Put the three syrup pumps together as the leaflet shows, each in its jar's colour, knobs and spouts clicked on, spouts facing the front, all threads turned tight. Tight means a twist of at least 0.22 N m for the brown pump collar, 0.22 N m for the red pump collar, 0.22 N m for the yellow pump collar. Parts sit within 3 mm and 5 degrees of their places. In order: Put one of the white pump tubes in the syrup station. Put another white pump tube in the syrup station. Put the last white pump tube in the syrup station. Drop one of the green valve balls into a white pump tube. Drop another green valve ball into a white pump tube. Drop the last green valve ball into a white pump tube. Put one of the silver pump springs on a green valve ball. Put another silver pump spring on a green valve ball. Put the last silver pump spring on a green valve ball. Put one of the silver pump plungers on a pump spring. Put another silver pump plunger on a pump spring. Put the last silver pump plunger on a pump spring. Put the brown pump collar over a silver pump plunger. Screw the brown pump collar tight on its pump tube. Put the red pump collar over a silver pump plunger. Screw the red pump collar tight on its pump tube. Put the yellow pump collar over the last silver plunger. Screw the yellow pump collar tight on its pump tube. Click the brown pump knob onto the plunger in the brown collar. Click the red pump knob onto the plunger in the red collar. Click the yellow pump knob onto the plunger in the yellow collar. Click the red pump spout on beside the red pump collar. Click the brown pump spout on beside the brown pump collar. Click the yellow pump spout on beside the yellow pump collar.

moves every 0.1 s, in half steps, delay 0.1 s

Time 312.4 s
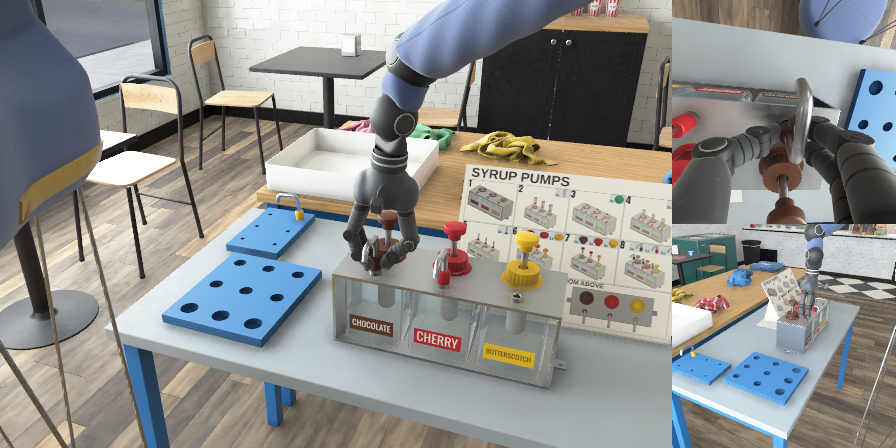C526 R520636492493600506406491534007t500486675i515515677m485516677e576497407

R498510498
R496512498
R496516498
R498518498
R498520498
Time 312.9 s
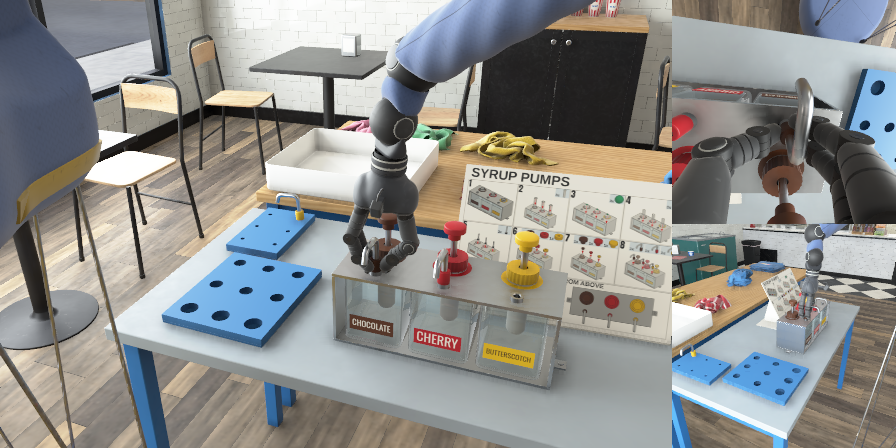C526 R520637492493600507406491534006t500487675i515514677m485517677e576497407

hold
hold
R498506498
R496496498
R496494498
hold
